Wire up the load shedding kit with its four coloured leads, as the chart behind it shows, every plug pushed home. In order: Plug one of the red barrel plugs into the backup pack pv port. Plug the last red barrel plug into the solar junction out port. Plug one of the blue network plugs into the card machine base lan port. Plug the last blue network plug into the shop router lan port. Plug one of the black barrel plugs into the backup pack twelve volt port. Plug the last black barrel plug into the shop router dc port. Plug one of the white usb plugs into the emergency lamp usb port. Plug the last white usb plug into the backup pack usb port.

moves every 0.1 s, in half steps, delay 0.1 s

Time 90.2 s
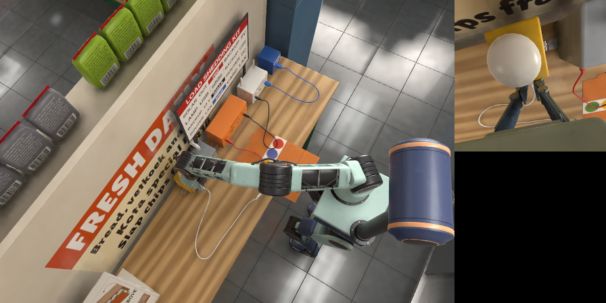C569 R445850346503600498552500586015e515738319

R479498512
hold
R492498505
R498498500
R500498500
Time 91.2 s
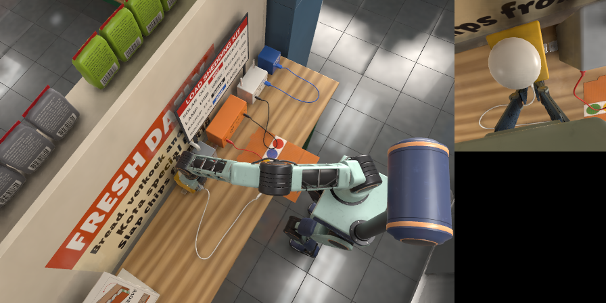C569 R445850346501600500552500585015e516737318

R504498498500500500508
hold
hold
R502496500
R506486497500502498500
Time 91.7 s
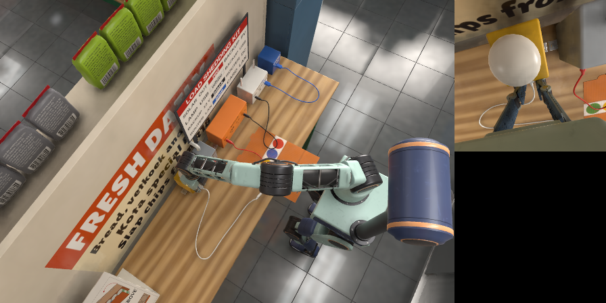C569 R445850346501600500552500586023e516736318

R520476496502510498493
R535470492504522498500
R555468490507538493500e532472458
R570476493511556489500
R576488494512566485500
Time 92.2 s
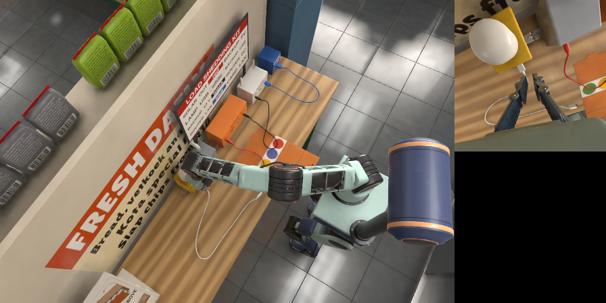C569 R456843344506600504573493568016e523730310

R580494497510572483500
R578500500508572481500
R582504499506574479500e503510475
R580510499504572479500
R578512498502570480500
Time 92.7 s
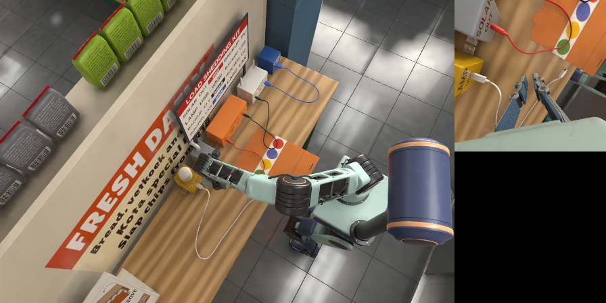C569 R476842344522597502597478512016e526729304

R578518498498572478500
R574522496496572478500
R572528494494570481500e483514514
R563532491492560485500e483514514
R551532490493546489500
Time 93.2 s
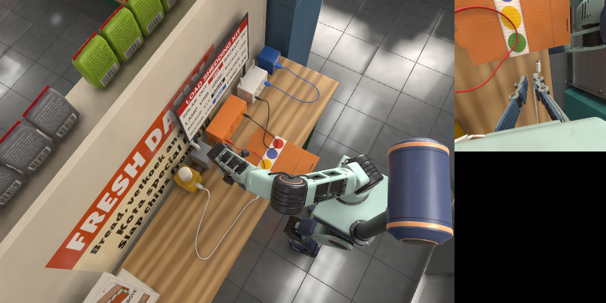C569 R496848342534592480579461453016e524731305

R537526492495528492500
R519516494498512496500
hold
hold
hold
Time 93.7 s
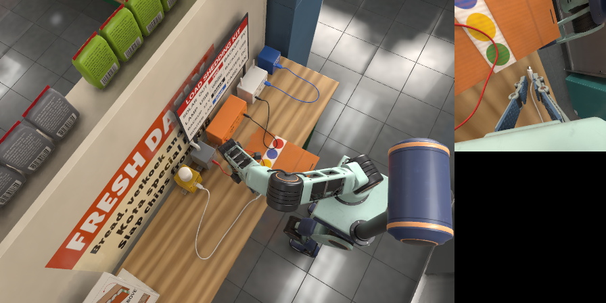C569 R503853341533590471567456440016e521733308

hold
R502508498498500498500
R504516498495500494500
R506520497495502492500
R506518497495502494500
R502516498496500498500
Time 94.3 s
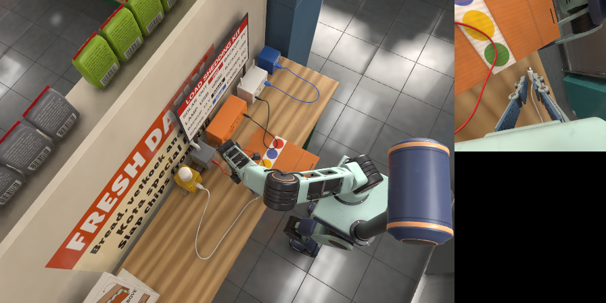C569 R504856340537587468564451441016e518737309

R500512500
R504508498500500500500
R508506495
R509506493
R509508491
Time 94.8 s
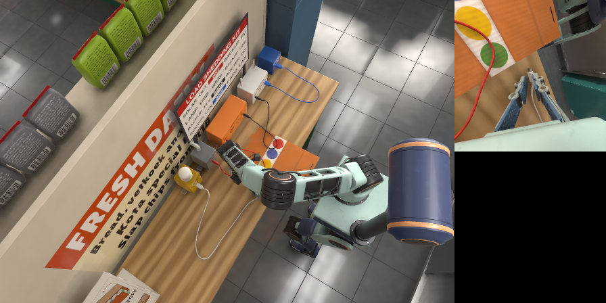C569 R505858339537586466564450442017e518738310

R507510493
R506510495502500502500
R506508495511500511500
R505508493520500522496
R507506493523500528500e555456450
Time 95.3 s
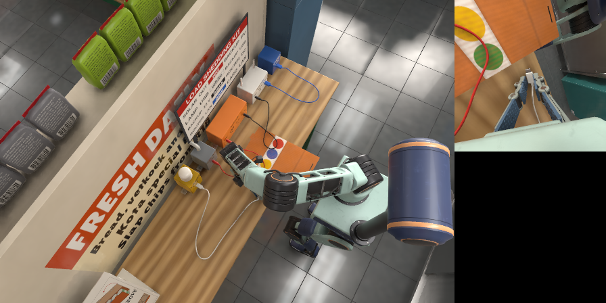C569 R507858338535588469565453441017e520736307

R505506493523500526500
R505506493523500524500
R503508494523500524500
R503510494523500524500
R504510496520500522492
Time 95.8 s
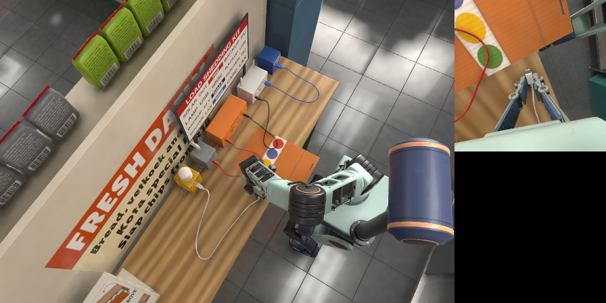C569 R509859336508599493573489433016e539722294

R502508498511500513492
R500506498504500504492
hold
hold
R500496500500498500500
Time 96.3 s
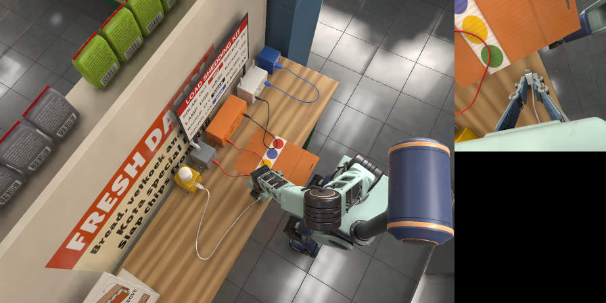C569 R509859336500600501574500433015e543720292

R500484504500494500500
R498460514500484500500
R495438527500472500500e532468517
R491432545500456500500
R488436562500442500500
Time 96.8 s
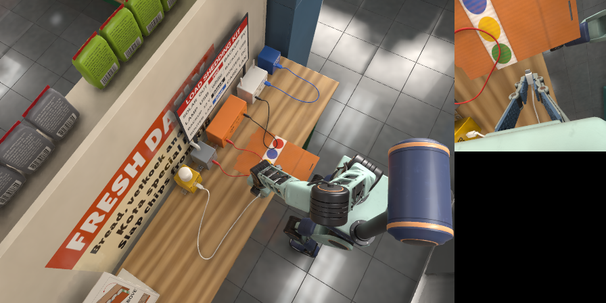C569 R508849340499600500584501445015e549713297

R484446580500436498500
R482460590502434500500
R478476597502432500500
R476486599502432502500
R475496601502432502500
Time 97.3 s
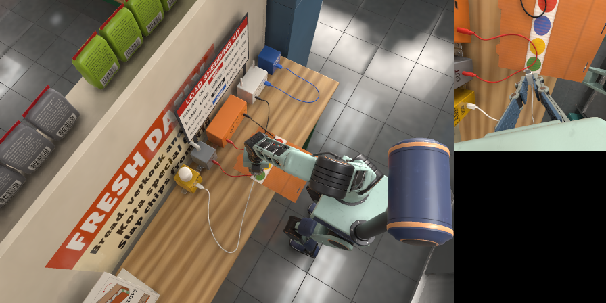C569 R503838363500600500600500504015e545709316

R472506599502432502500e455518565
R468516598502432502500e449526568
R468524594502434502500e453530569
R465530590502434502500
R462534580502438502500
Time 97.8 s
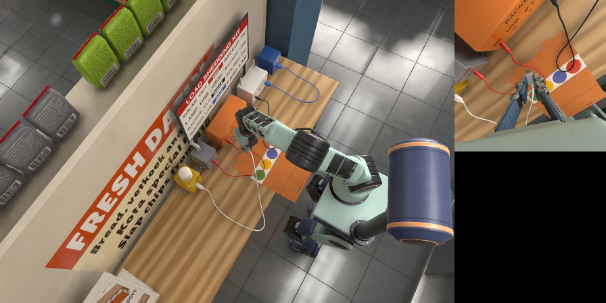C569 R496841387500600500582500557015e534714331

R465534564502450502500
R469532550500466502500
R477524533500480502500
R484516516
R492506505502498502500
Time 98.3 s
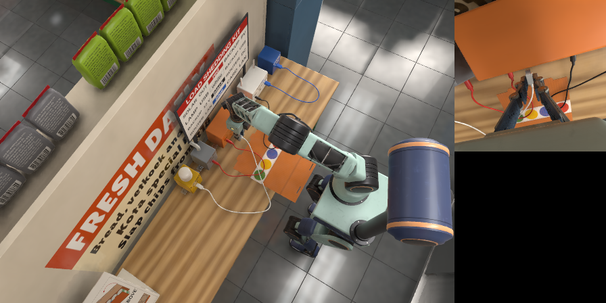C569 R488850403501600499553500585015e525723346

hold
hold
hold
hold
R497498506
R496496515498500498500
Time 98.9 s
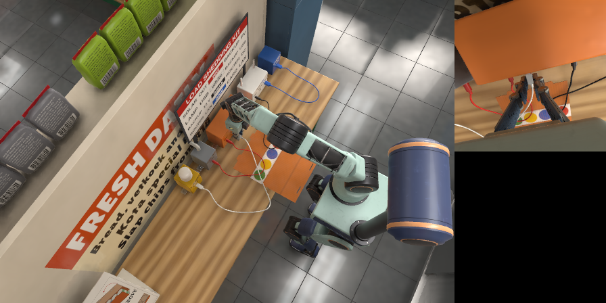C569 R487850404500600500552500585015e525724347

R495498513
R495500507
R494500503
R494500505
R490500505
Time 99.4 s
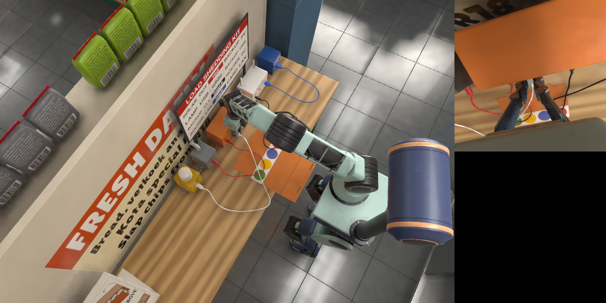C569 R486850406501600499552500585015e524726348

R489500507
R487498509
R483498510
R481498512502500502500
R479498512
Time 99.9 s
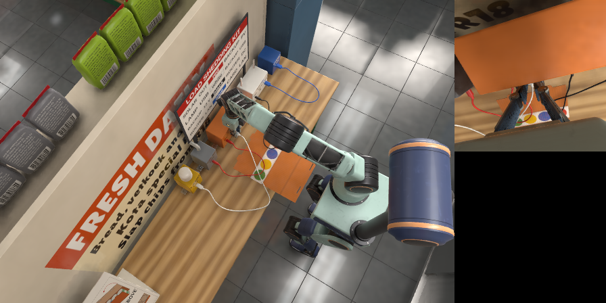C569 R484850407502600498552501585015e522728349

R479498512
hold
R490498505
R496498502
R500498500
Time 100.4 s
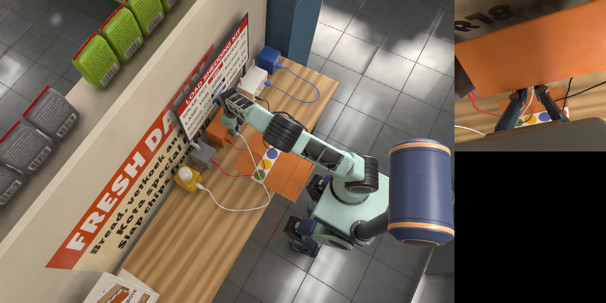C569 R483850407502600498552500585015e522728349

R502498498
R502498498
hold
hold
R502498498500500500510
R502498498500500500508
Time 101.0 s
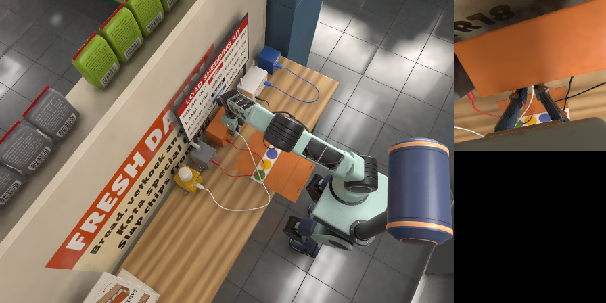C569 R483850407501600499552500585015e523727349

hold
hold
R502496500
R508486497
R519468490500500500517e516478482
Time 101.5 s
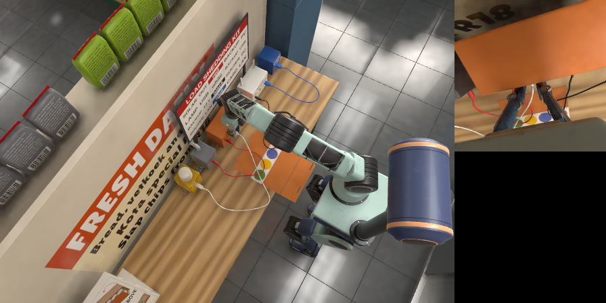C569 R484850407501600499552500585023e523727349

R532450480
R547434469
R562426461
R570422458500500500500
R570424458
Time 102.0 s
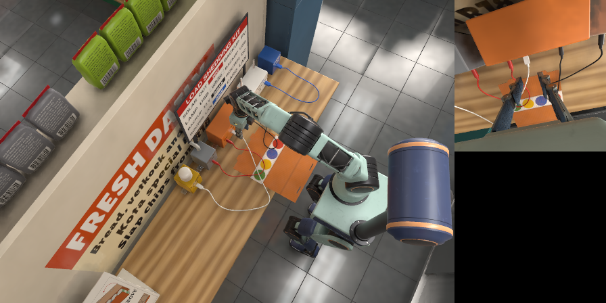C569 R494835401500600500552500585040e535714341

R568428459
R564436461
R555450468e583464485
R536468478e555478492
R519484488500500498500e530490497
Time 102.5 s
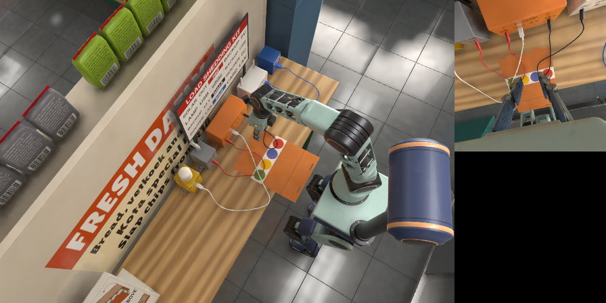C569 R512816390499600500552500585040e564698335

hold
R502500500
hold
hold
hold
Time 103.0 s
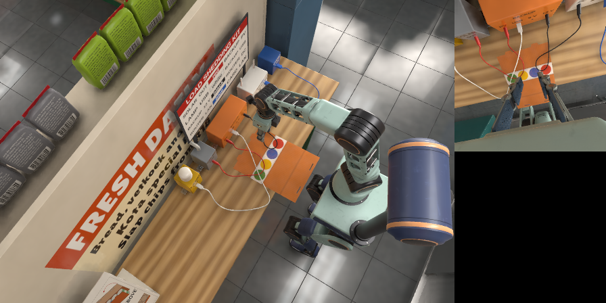C569 R513815389500600500552500585040e565698335

hold
hold
hold
hold
hold
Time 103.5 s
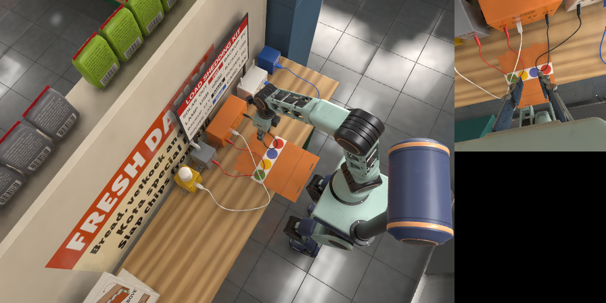C569 R513815389500600500552500585040e565698335

hold
hold
hold
hold
hold
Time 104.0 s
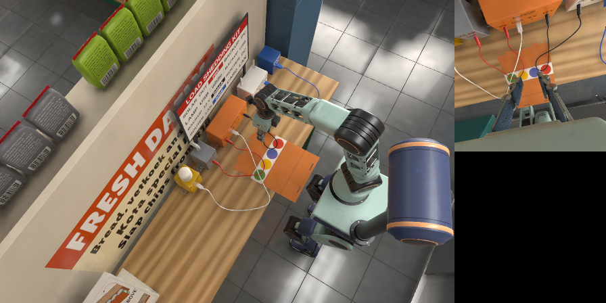C569 R513815389500600500552500585040e565698335

done
